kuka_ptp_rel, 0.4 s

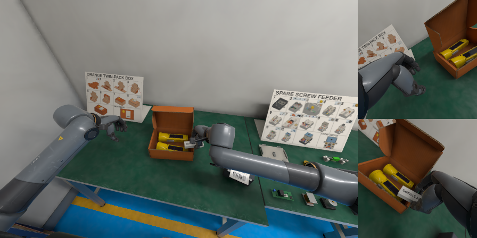R joints 50 52 -71 122 27 -62 79, 523 -3 931, 0 19 -98, 97 24 4, 24, tips 17 25 124, 25 65 125, 6 65 125, -14 66 121. L joints -11 53 8 131 49 -72 28, 485 345 974, 1 -14 -99, -100 1 -1, 44, tips 17 -16 124, 26 -77 125, 6 -77 125, -15 -77 121. Torso joints 682. Base. Head 9 43. Camera 132 13 1443, 72 12 -68, 16 -99 0

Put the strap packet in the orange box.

R: PTP_REL {A1 4.16, A2 -17.51, A3 -3.02, A4 -13.75, A5 -2.80, A6 -8.31, A7 8.57}
R: GRIP(9.1)
R: SET_thumb({thumb_x -0.7, thumb_y -1.4, thumb_z -0.4})
R: SET_index({index_x 0.9, index_y -0.7, index_z -0.7})
L: PTP_REL {A1 0.04, A2 0.02, A3 -0.06, A4 0.12, A5 -0.09, A6 -0.09, A7 0.14}
L: GRIP(44.0)
